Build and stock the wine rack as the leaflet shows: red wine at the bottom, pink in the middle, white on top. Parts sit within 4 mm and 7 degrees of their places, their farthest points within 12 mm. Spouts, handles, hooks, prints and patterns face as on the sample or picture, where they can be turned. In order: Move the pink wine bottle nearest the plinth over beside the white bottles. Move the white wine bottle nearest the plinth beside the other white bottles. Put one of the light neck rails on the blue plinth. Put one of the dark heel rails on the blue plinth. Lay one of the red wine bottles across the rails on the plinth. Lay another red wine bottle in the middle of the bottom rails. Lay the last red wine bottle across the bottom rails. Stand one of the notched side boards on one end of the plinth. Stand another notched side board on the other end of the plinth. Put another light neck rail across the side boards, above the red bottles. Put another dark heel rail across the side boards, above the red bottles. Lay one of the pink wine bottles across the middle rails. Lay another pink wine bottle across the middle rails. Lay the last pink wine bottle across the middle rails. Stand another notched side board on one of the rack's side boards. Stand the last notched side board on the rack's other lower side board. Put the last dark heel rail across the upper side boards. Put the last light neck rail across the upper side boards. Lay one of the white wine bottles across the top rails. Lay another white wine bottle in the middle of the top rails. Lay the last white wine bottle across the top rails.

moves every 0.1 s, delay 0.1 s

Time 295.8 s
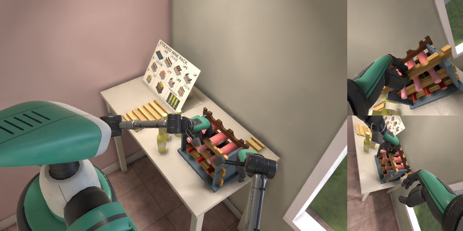C544 R555687380500600500516500599027t515526625i524568626m506567625r490540566l478539559e525661281 L532713442520597515421525443006t515463623i523442625m506442624r490458557l479462554e433708454

L499500499498500502500
L499500499499500501500
L499500499
L500501500501500499500
L500501500501500498500
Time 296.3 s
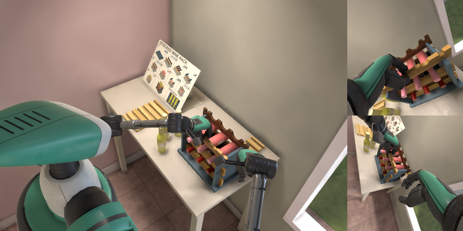C544 R555687380500600500516500599027t515526625i524568626m506567625r490540566l478539559e525661281 L532713441518597514421523443006t515463623i523442625m506442624r490458557l479462554e433708454

L500501500501500499500
hold
hold
L501501501498500503500
L502503502495500506500
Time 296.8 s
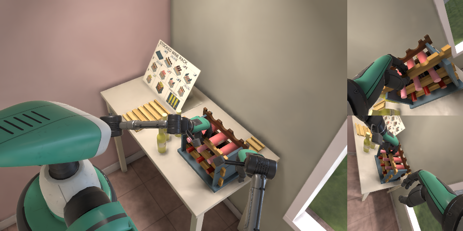C544 R555687380500600500516500599027t515526625i524568626m506567625r490540566l478539559e525661281 L532713442518597515421523443006t515463623i523442625m506442624r490458557l479462554e433708454

L502504502493500509500
L503504502493500509500e510491499
L503507503494500509500
L502508503495501508500
L501507501497501506500
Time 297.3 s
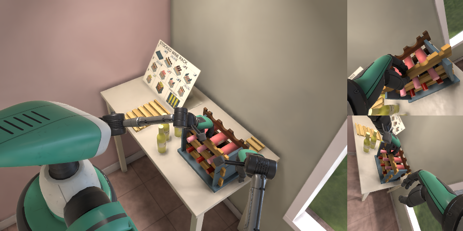C544 R555687380500600500516500599027t515526625i524568626m506567625r490540566l478539559e525661281 L533715443506600505419507442006t515463623i523442625m506442624r490458557l479462554e438705453

L500504501
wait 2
L499501499t501489496i499506498m500505498
L499500498t499500500i500501500m500501500
L499500498t500501500i500499500m500499500
L499500498t500502500i500499500m500499500
